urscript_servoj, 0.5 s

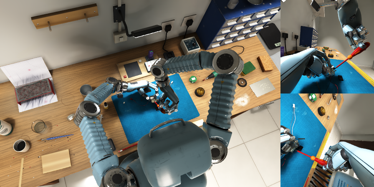R joints 120 57 -125 110 -40 80 -32, 333 -142 154, -34 65 -68, -55 -72 -42, 15, tips 16 72 126, 25 103 127, 7 103 127, -10 65 57, -22 62 51. L joints 81 25 -107 57 13 59 105, 445 -136 52, -72 -28 -63, -19 96 -20, 16, tips 15 -73 127, 27 -104 128, 8 -106 127, -9 -64 58, -22 -62 51. Torso joints 327. Camera 100 156 1187, 32 -19 -93, -34 -94 8
servoj([2.0996, 1.0018, -2.1876, 1.9196, -0.7035, 1.4002, -0.5639]) # right
rq_move(221) # right
set_thumb([0.016, 0.072, 0.126]) # right
set_index([0.025, 0.103, 0.127]) # right
set_middle([0.007, 0.103, 0.127]) # right
set_ring([-0.010, 0.065, 0.057]) # right
set_little([-0.022, 0.062, 0.051]) # right
servoj([1.4195, 0.4418, -1.8694, 0.9972, 0.2227, 1.0257, 1.8376]) # left
rq_move(217) # left
set_thumb([0.015, -0.073, 0.127]) # left
set_index([0.027, -0.104, 0.128]) # left
set_middle([0.008, -0.106, 0.127]) # left
set_ring([-0.009, -0.064, 0.058]) # left
set_little([-0.022, -0.062, 0.051]) # left
set_torso([0.327])

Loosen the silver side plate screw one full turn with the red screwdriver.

servoj([2.0936, 0.9980, -2.1872, 1.9130, -0.7056, 1.3991, -0.5669]) # right
rq_move(254) # right
set_thumb([0.017, 0.085, 0.121]) # right
set_index([0.023, 0.093, 0.124]) # right
set_middle([0.007, 0.094, 0.123]) # right
set_little([-0.021, 0.062, 0.051]) # right
servoj([1.4181, 0.4408, -1.8724, 1.0007, 0.2198, 1.0174, 1.8363]) # left
rq_move(251) # left
set_thumb([0.017, -0.088, 0.121]) # left
set_index([0.025, -0.094, 0.125]) # left
set_middle([0.007, -0.095, 0.125]) # left
set_ring([-0.010, -0.064, 0.058]) # left
set_little([-0.021, -0.062, 0.051]) # left
